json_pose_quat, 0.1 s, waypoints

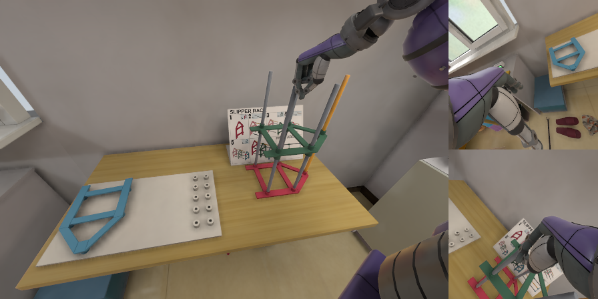R 370 -448 447, 5 -1 -100, 100 -8 5, 0, tips 11 52 118, 20 43 119, 7 45 62, -10 43 56. L 295 457 365, 0 0 -100, -100 0 0, 96, tips 15 12 123, 21 -106 124, 4 -106 125, -13 -107 122. Base. Head -34 38. Camera 139 -48 592, 65 -44 -62, -56 -83 0
{"right": {"position": [0.370, -0.448, 0.447], "rotation": [0.018, 0.734, 0.679, 0.015], "gripper": 0.000, "thumb": [0.011, 0.052, 0.118], "index": [0.020, 0.043, 0.119], "middle": [0.007, 0.045, 0.062], "ring": [-0.010, 0.043, 0.056]}, "left": {"position": [0.295, 0.457, 0.365], "rotation": [0.000, 0.707, -0.707, 0.002], "gripper": 0.096, "thumb": [0.015, 0.012, 0.123], "index": [0.021, -0.106, 0.124], "middle": [0.004, -0.106, 0.125], "ring": [-0.013, -0.107, 0.122]}, "base": [0.000, 0.000, 0.000], "head": [-0.593, 0.663]}

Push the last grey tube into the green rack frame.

{"right": {"position": [0.369, -0.450, 0.450], "thumb": [0.014, 0.036, 0.123], "index": [0.017, 0.057, 0.124], "middle": [0.007, 0.043, 0.068], "ring": [-0.010, 0.040, 0.062]}, "left": {"position": [0.295, 0.456, 0.366], "rotation": [0.000, 0.707, -0.707, 0.000]}, "head": [-0.589, 0.662]}
